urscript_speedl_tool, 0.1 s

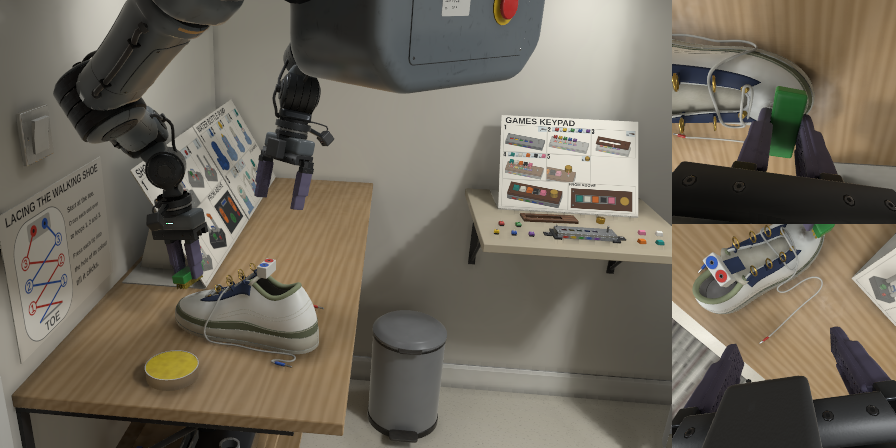R -100 408 1195, -17 97 -19, -75 0 67, 94. L -271 541 1119, 16 99 -6, -93 17 34, 27. Base. Camera 648, 1 36 93, 100 -3 0

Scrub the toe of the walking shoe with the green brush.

speedl(in_tool([0.000, 0.000, 0.000, 0.00, 0.00, 0.00]), a=5) # right
rq_move(0) # right
speedl(in_tool([-0.001, -0.003, 0.032, 0.00, 0.00, 0.00]), a=5) # left
rq_move(255) # left
set_base([0.000, 0.000, 0.00])
